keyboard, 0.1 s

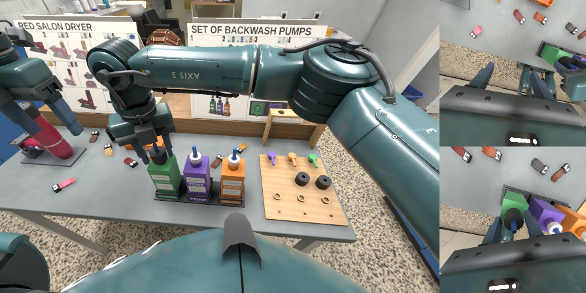R -150 304 266, 1 100 1, 92 -2 40, 47. L -323 208 251, 0 100 1, 100 0 -3, 76. Base. Head 5 46. Camera 465, 0 72 69, 100 0 0

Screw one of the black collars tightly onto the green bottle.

R> q1 x25
